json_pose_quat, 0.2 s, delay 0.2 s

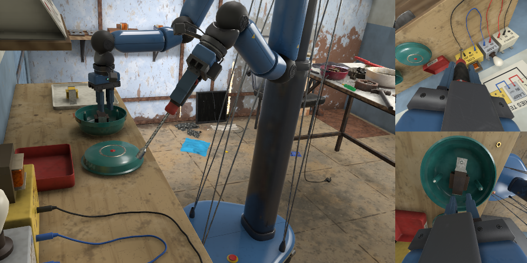R 556 -73 896, -1 0 -100, -93 -36 1, 24. L 449 375 1082, 59 16 -79, 42 78 47, 33. Base. Camera 710 1100 1350, -36 -84 -41, -93 36 8
{"right": {"position": [0.556, -0.073, 0.896], "rotation": [0.003, 0.824, -0.567, -0.002], "gripper": 0.024}, "left": {"position": [0.449, 0.375, 1.082], "rotation": [0.272, 0.284, 0.903, 0.174], "gripper": 0.033}, "base": [0.000, 0.000, 0.000]}

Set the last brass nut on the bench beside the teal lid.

{"right": {"position": [0.567, -0.053, 0.886], "rotation": [0.001, 0.706, -0.709, -0.002]}, "left": {"position": [0.449, 0.375, 1.083], "rotation": [0.273, 0.284, 0.902, 0.174], "gripper": 0.000}}
